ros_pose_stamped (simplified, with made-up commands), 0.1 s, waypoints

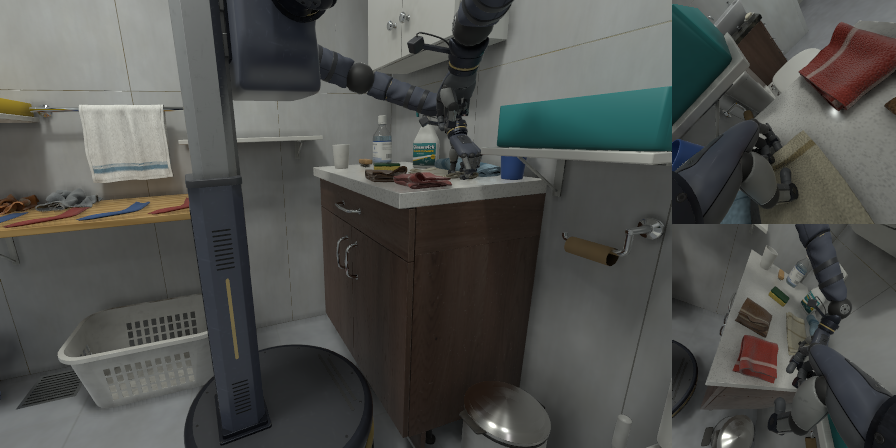R 393 -188 998, 0 1 -100, 48 87 1, 24, tips 17 20 106, 17 75 108, 6 44 75, -10 40 66, -21 39 60. L 584 -42 857, 2 9 -100, 18 98 10, 12, tips 17 -27 104, 18 -65 105, 6 -44 71, -10 -40 62, -21 -39 57. Base. Camera -162 -812 1000, 38 89 -26, 91 -41 -3
right_pose: {position: {x: 0.3931, y: -0.1879, z: 0.9983}, orientation: {x: 0.250, y: 0.968, z: 0.004, w: 0.000}}
right_gripper: {position: 0.0244}
right_thumb: {thumb_x: 0.0169, thumb_y: 0.0197, thumb_z: 0.1064}
right_index: {index_x: 0.0166, index_y: 0.0746, index_z: 0.1077}
right_middle: {middle_x: 0.0065, middle_y: 0.0436, middle_z: 0.0746}
right_ring: {ring_x: -0.0099, ring_y: 0.0405, ring_z: 0.0658}
right_little: {little_x: -0.0210, little_y: 0.0393, little_z: 0.0597}
left_pose: {position: {x: 0.5840, y: -0.0422, z: 0.8566}, orientation: {x: 0.090, y: 0.995, z: 0.047, w: 0.007}}
left_gripper: {position: 0.0124}
left_thumb: {thumb_x: 0.0172, thumb_y: -0.0271, thumb_z: 0.1043}
left_index: {index_x: 0.0181, index_y: -0.0652, index_z: 0.1051}
left_middle: {middle_x: 0.0063, middle_y: -0.0438, middle_z: 0.0705}
left_ring: {ring_x: -0.0097, ring_y: -0.0399, ring_z: 0.0625}
left_little: {little_x: -0.0208, little_y: -0.0392, little_z: 0.0569}
base: {forward: 0.0000, left: 0.0000, turn_left: 0.000}

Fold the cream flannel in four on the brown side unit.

right_pose: {position: {x: 0.3928, y: -0.1879, z: 0.9982}, orientation: {x: 0.254, y: 0.967, z: 0.003, w: -0.001}}
right_thumb: {thumb_x: 0.0168, thumb_y: 0.0195, thumb_z: 0.1064}
right_index: {index_x: 0.0167, index_y: 0.0749, index_z: 0.1076}
right_middle: {middle_x: 0.0065, middle_y: 0.0436, middle_z: 0.0747}
right_little: {little_x: -0.0212, little_y: 0.0394, little_z: 0.0595}
left_pose: {position: {x: 0.5835, y: -0.0397, z: 0.8536}, orientation: {x: 0.086, y: 0.995, z: 0.051, w: 0.005}}
left_gripper: {position: 0.0024}
left_thumb: {thumb_x: 0.0182, thumb_y: -0.0351, thumb_z: 0.1031}
left_index: {index_x: 0.0193, index_y: -0.0586, index_z: 0.1040}
left_middle: {middle_x: 0.0063, middle_y: -0.0438, middle_z: 0.0664}
left_ring: {ring_x: -0.0097, ring_y: -0.0399, ring_z: 0.0585}
left_little: {little_x: -0.0199, little_y: -0.0392, little_z: 0.0545}
base: {forward: 0.0000, left: 0.0000, turn_left: -0.001}
